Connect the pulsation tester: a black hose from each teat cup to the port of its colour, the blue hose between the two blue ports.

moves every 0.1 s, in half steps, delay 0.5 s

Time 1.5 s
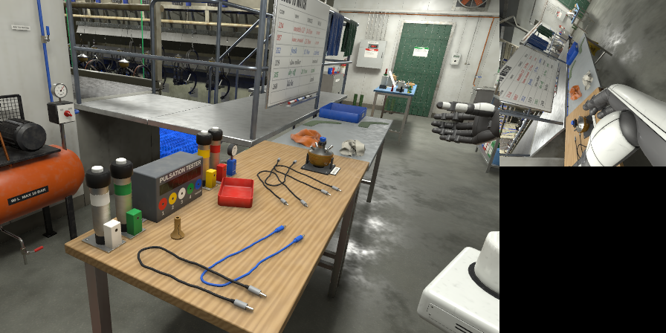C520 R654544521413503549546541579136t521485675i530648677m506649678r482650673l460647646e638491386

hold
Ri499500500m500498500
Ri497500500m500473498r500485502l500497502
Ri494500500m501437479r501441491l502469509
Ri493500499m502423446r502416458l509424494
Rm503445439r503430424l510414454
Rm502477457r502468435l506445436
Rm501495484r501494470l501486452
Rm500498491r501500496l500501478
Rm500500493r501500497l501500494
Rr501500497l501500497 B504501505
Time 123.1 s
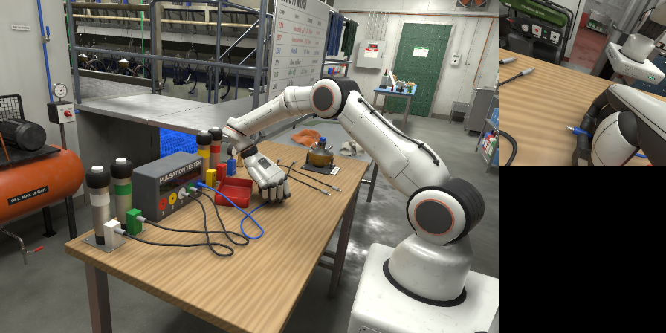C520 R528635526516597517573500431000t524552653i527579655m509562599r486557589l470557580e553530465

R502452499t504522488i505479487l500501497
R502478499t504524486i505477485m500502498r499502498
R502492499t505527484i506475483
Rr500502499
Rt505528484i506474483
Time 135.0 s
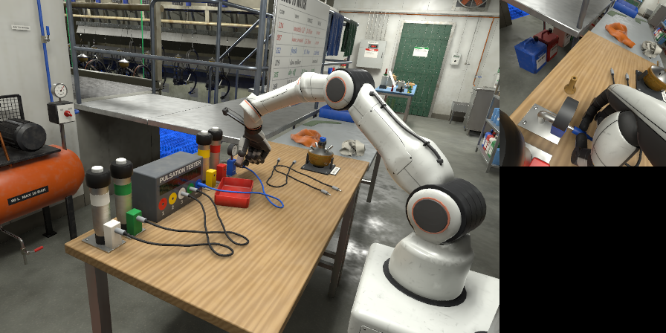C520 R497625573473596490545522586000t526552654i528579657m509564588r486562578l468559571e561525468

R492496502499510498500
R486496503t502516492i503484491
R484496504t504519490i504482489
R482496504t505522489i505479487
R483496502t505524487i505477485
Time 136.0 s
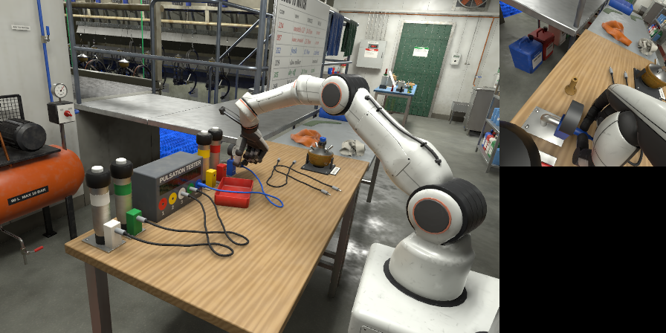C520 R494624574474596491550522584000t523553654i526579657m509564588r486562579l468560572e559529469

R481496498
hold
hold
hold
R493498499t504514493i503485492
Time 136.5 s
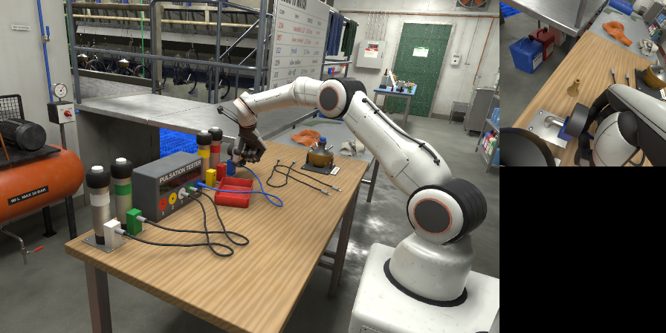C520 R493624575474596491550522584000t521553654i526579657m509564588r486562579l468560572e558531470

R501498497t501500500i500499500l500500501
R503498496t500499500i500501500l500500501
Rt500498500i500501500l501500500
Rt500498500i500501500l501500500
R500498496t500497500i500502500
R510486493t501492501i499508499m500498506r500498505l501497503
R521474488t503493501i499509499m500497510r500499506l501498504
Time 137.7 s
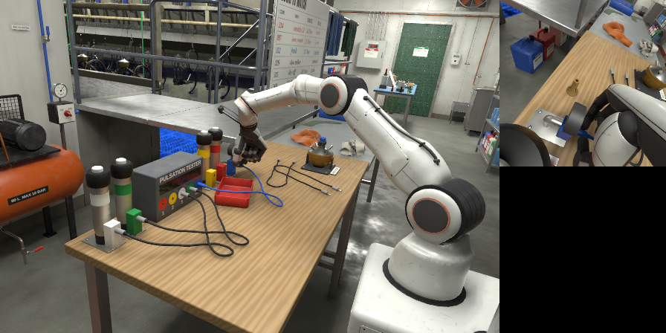C520 R494623574474596491549522584007t521546654i525586657m509562592r486560581l469558574e558529469

Rl501500502
R501498497t501500500r500499502l500500503
hold
Rr500499502
Rl501500501 B500495500
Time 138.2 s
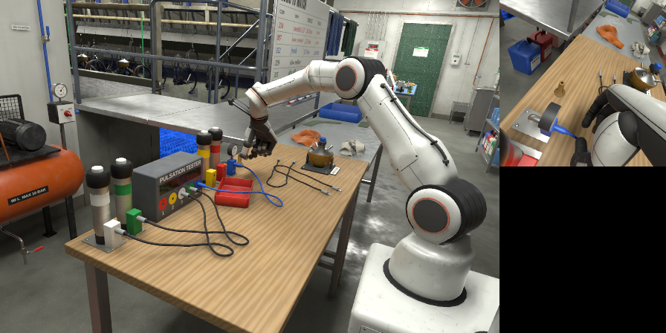C520 R502614570473596491549522584009t524545655i525589656m509562603r486560589l469556580e565517464

Rr500499501 B501486500
B502474500
B503464499
B504455499
B504449499
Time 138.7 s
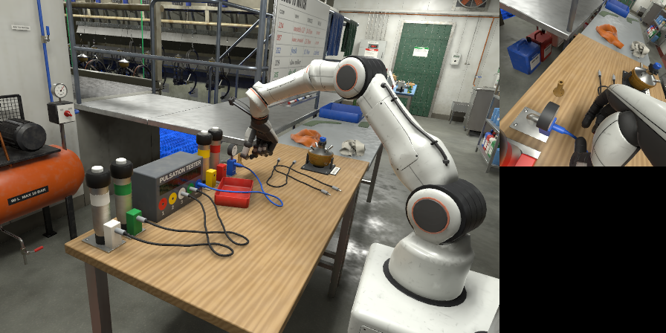C520 R503614570474596491549522584009t525545655i525589656m509561605r486558593l469556584e565517463

B504442499
B505437499
B506434499
B506432498
B505432498
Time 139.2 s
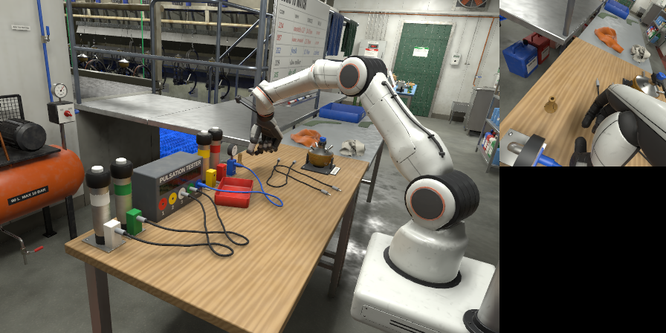C520 R510614586474596491549521584009t525545655i525589656m509561605r486557594l470556585e571517477

B505434499
B505439499
B504443499
B504451499
B503459499
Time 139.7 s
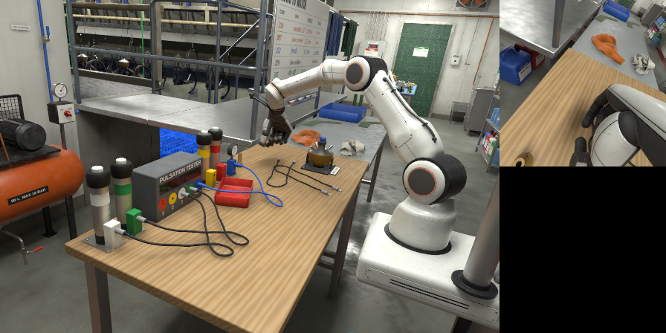C520 R524614620474596491550522584009t525545655i525589656m509561605r486557594l470556585e584517509

B503469499
B502478500
B501488500
hold
hold
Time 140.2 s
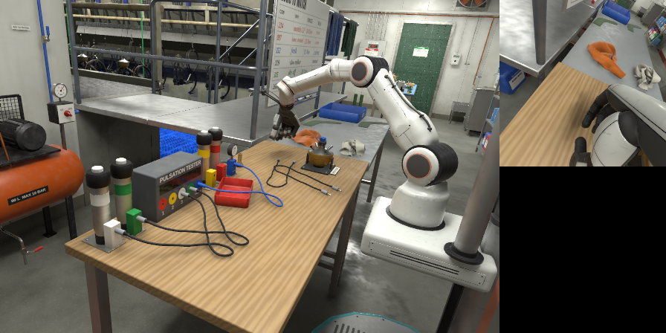C520 R536614649473596491550522584009t525545655i525589656m509561605r486557594l470556585e596517540

hold
hold
hold
hold
hold
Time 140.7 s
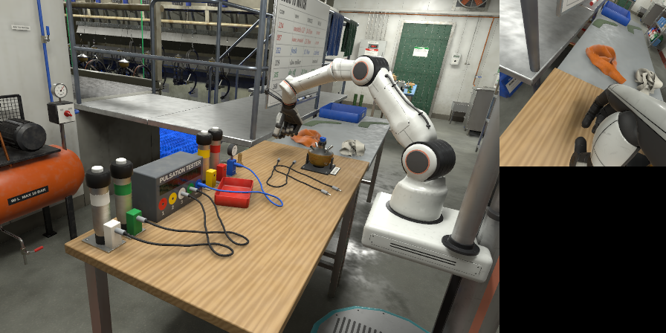C520 R539614656473596491550522584009t525545655i525589656m509561605r486557594l470556585e600517549

R501500488501510497500
R499504476502520495500
R496508466502534495500
R498510461502546495500
R498512456505556493500
R496514453507564492500
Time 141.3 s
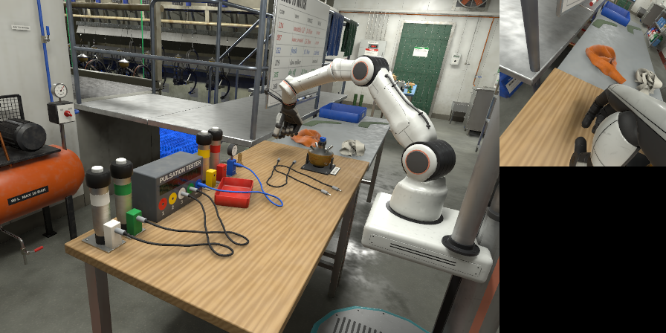C520 R539614656473596491550522584009t525545655i525589656m509561605r486557594l470556585e600517549

R496516448507566492500
R495518446509568491500
R493518443508568489500
R492522441508566489500
R493526443505558488500
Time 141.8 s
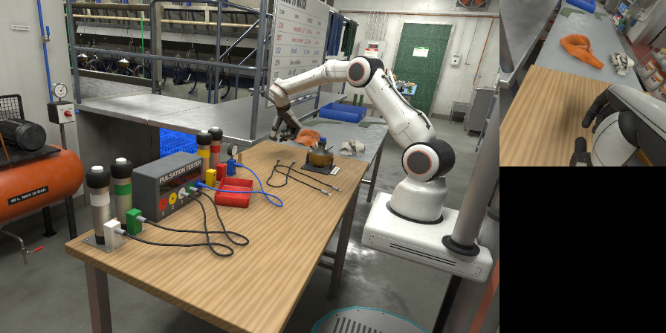C520 R539616648477597503577517561009t525545655i525589656m509561605r486557594l470556585e595518546

R496532453503548489500
R499536476503530492500
R503538496500514496500
R504524503
R503508501497500499500
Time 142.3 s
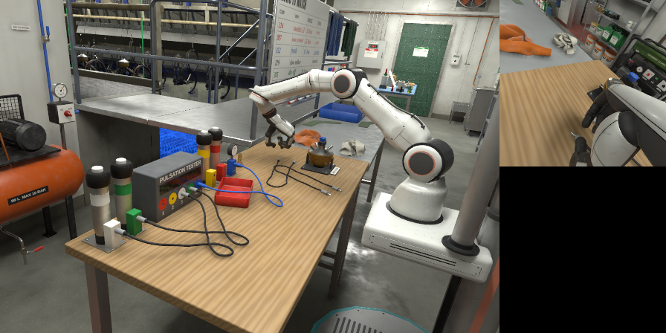C520 R538621636492597522600507505009t525545655i525589656m509561605r486557594l470556585e583530546

hold
hold
R507506505
R512514510
R513522511
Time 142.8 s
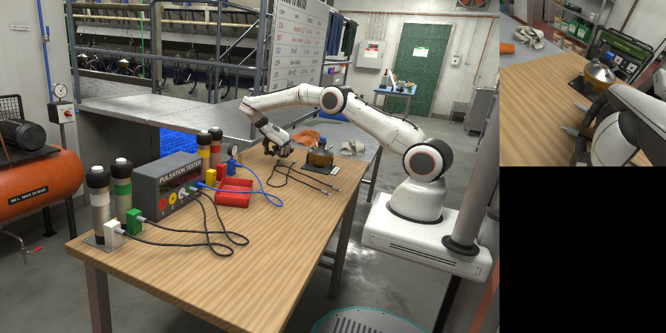C520 R538629630505597524598500481009t525545655i525589656m509561605r486557594l470556585e576543549

R511528508
R506526504
R503518501501500502500
R502508499
hold
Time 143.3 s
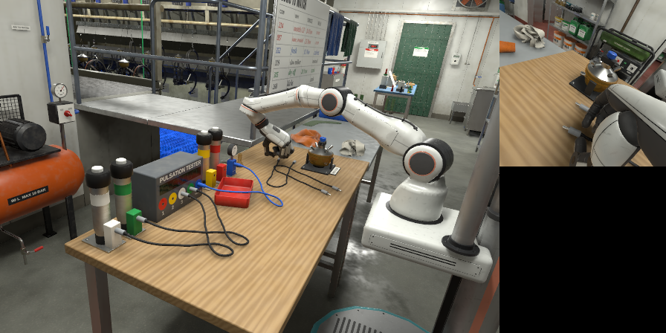C520 R539631631505597524598500481009t525545655i525589656m509561605r486557594l470556585e577545550

hold
Rt500502501i500498501
Rt499504501i500496501
hold
Rt500503500i501495500
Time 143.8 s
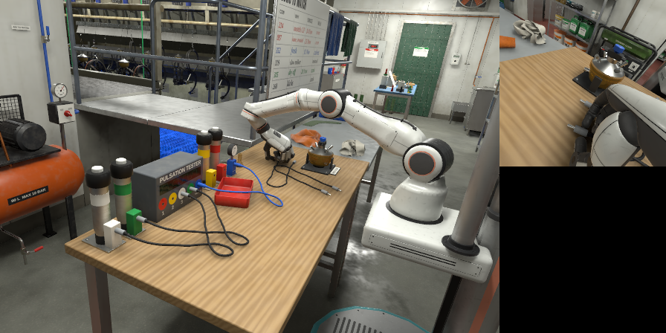C520 R540636633504597524598500481009t525545654i525589656m509561605r486557594l470556585e577547551

Rt500503500i501495500
Ri500495500
Rt500498500i499500500
Rt501508496i501491495m500500498r500500498l500500498
Rt503519490i504482489m500500495r500500496l500500496
Rt504527485i506475484r500500496l501501496
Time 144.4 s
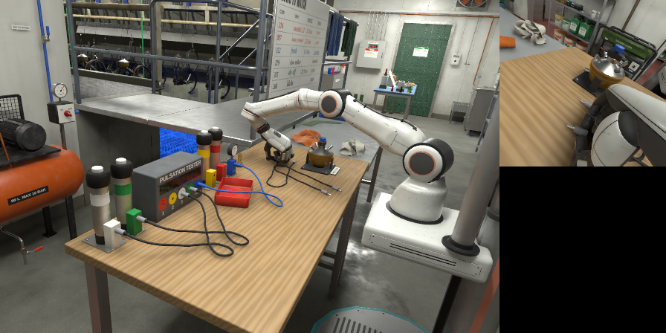C520 R540636633504597524598501481002t524549654i526584656m509561605r486557594l470556585e577547551

R502498499t503525487i504476485m500500495r500500496l501501496
R502484499t503522489i502478487m500500495r500500496l501501496
R502468499t503518492i503482490r500501496
R502450499t502514494i502485493m500500496r500501496l500501497
R504440498t502510496i501489495m500500496r500501496l500501497
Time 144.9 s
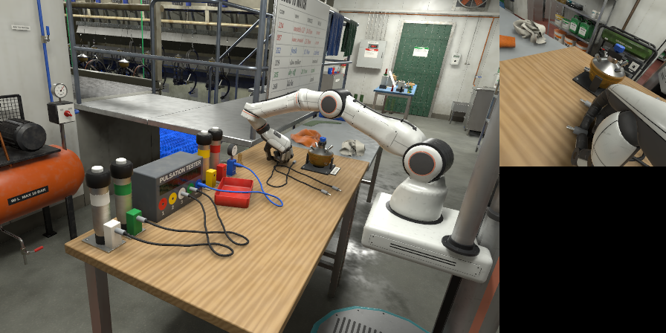C520 R540637633504597524598500481000t525552653i528580655m509561602r486557591l470556582e577547551

R502430499m500500496r500501496l500501497
R501428497m500500496r499501496l500501497
R503442496t503514494i502485492m500501497l500501497
R503462496t503517492i502483490m500502498r499502498l500501498
R502484499t503520490i503480488m500502498
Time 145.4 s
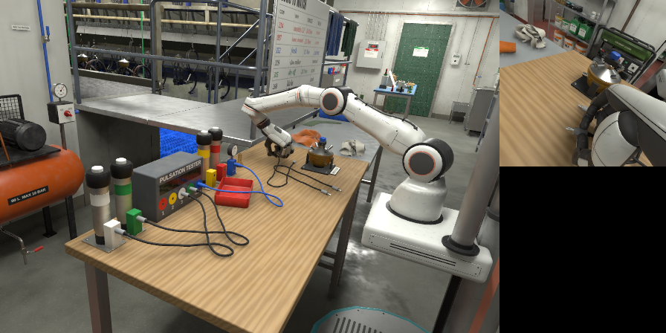C520 R540629633504597524598501481000t524552653i527580656m509562595r486558585l470558576e578544551

Ri504481488r500502499
Rt503515493i503485491m500501498r500502498l500501499
Rt503510496i502488494
R502496495
R502486481500502500500t502511495m500500501l501499500
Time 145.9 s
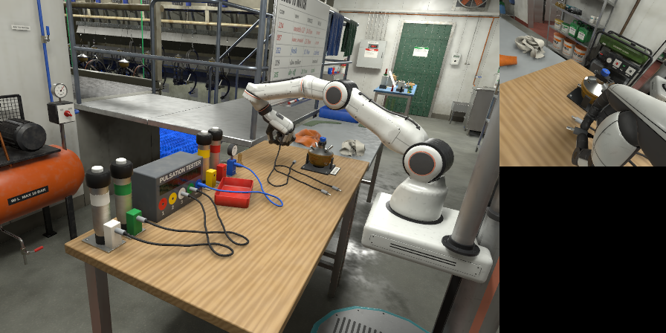C520 R540615633504597524598501481000t524552653i526580656m509563590r486559580l469559572e579539549

R502472465499502498500
R502456443497502499500
R504444424496504500500t503514493i503485491r500500501l501500501
R504436412496504502500t503517491i504483489
R503434406495502503500t503520490i504480488
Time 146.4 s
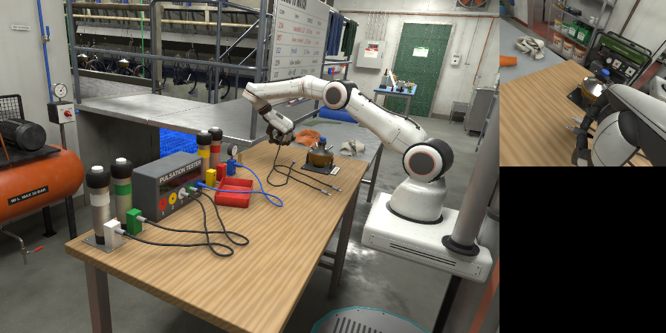C520 R540615633504597524598500481000t525552654i526580656m509564588r486561578l468560571e579539549

R501434405495498503500t503522488i505478486
R496436405495494503500t504525487i506476484
R490438402496490505500t504526486i505475483
R484442403496486506500t505527486i506474483
R476444402496478506500
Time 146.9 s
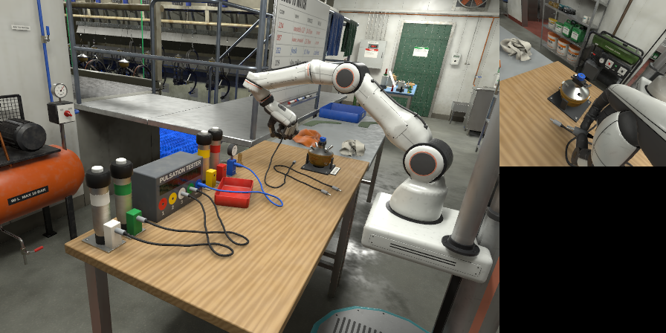C520 R541601614504597522598501479000t525552653i526580656m509564589r486561579l469560572e583523540

R470446403496474506500
R465450406499472507500
R461452407499468507500
R460452404499462507500
R460454406500460509500
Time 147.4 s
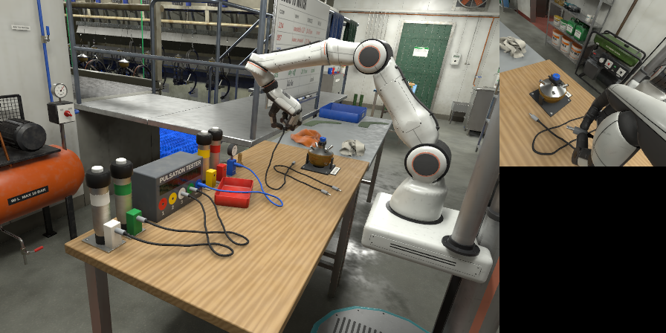C520 R537585588496598520599506489000t525553653i526580656m509564589r486561579l469560572e592505523

R461454407501460511500
R461452407501460511500
R461452407500460513500
R460456410500458513500
R458462409500458513500
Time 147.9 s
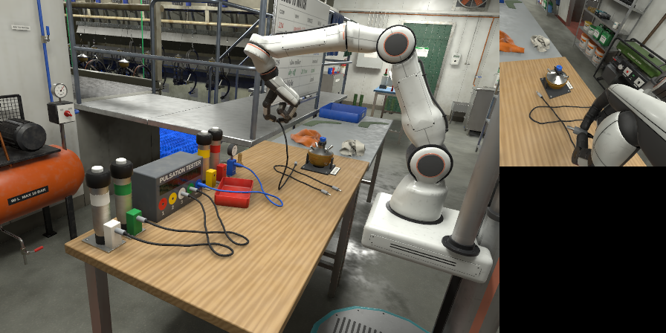C520 R526572563484597517597513520000t525553653i526580656m509564589r486561579l469560572e601496508

R457478412499460512500
R454516427500462504500
R455558451499466498500
R461592482499474494500
R474606507501480493500
